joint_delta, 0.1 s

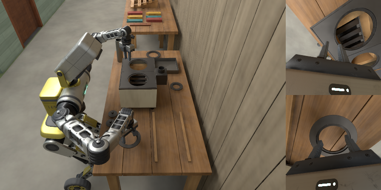R joints 103 47 -110 123 -89 76 -61, 357 -165 64, 0 0 -100, -71 -71 0, 71. L joints 147 81 -118 110 -73 113 -103, 331 398 256, 0 0 -100, 74 -68 1, 30. Torso joints 226. Base. Camera 442 -877 1065, 0 73 -68, 100 0 -1

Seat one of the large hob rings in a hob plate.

R501500501500502501500504 B491500500
